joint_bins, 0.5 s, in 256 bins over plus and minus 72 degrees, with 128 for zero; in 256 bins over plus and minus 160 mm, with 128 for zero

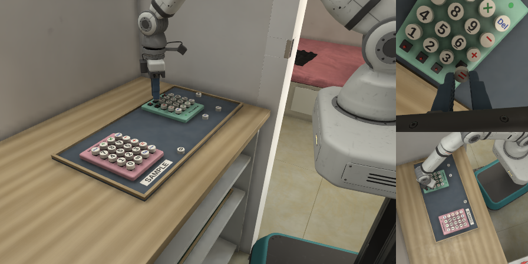R joints 9 51 88 1 41 -42, 654 -86 73, -1 1 -100, -53 85 1, 19. Torso joints 540. Base. Camera 278 765 482, 22 -83 -51, -96 -28 4

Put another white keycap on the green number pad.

128 131 128 128 125 129 67 128 128 128 128
